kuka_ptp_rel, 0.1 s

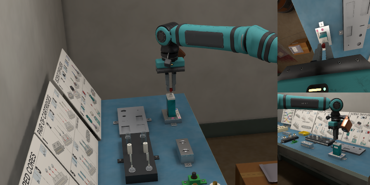R joints 38 19 75 0 85 40, 687 -482 142, 0 0 -100, 98 21 0, 12. Camera 541 1270 818, 15 -92 -37, -99 -13 -6

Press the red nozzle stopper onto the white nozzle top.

GRIP(0.0)
